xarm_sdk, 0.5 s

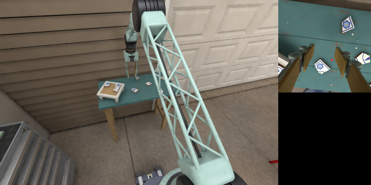R 1009 15 129, -2 1 -100, -1 -100 -1, 60. Camera 59 189 800, 70 -18 -69, -26 -97 0
arm.set_servo_cartesian([1008.8, 15.2, 128.8, -179.5, 1.3, -0.5])
arm.set_gripper_position(291)

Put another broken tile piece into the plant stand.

arm.set_servo_cartesian([1075.6, -62.9, 80.8, -180.2, 0.1, 13.1])
